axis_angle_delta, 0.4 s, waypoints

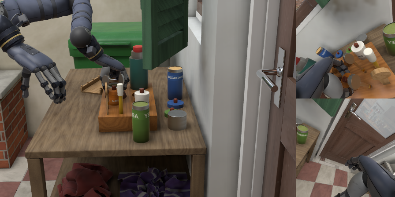R 499 -200 973, 0 0 -100, 100 -1 0, 87, tips 16 -4 125, 21 97 125, 4 98 125, -12 98 121, -28 98 106. L 524 235 841, 0 1 -100, -85 -53 -1, 34, tips 14 -19 124, 25 -68 125, 8 -68 125, -10 -43 56, -22 -42 51. Base. Camera 1026 -1064 1321, -26 90 -35, 96 28 -1

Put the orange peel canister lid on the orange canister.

right position: 0.1 0.0 0.0; rotation: 0.59 0.03 0.81 0.2; gripper: 8.7; thumb: 0.0 0.0 0.0; middle: 0.0 0.1 0.0; ring: 0.0 0.0 0.0; little: 0.0 0.1 0.0
left position: -0.1 -0.1 -1.2; rotation: -0.16 0.99 0.01 0.4; gripper: 1.9; thumb: 0.6 -4.2 -1.6; index: -0.3 2.0 -0.7; middle: -0.2 2.1 -0.9; ring: 0.0 0.0 0.0; little: 0.0 0.0 0.0
base: 0.0 0.0 0.0
